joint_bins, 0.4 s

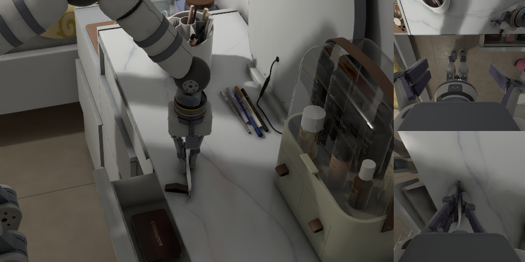R joints 134 -2 -12 87 22 -38 -97, 455 -255 22, 2 5 -100, 96 -26 1, 7. L joints 164 -8 48 61 -14 -95 46, 343 -29 377, 0 0 -100, 0 -100 0, 120. Torso joints 433. Camera 113 -1171 978, 27 69 -67, 95 -32 5

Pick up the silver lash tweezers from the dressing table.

147 128 137 173 129 156 122 14 128 128 128 128 128 128 128 255 128
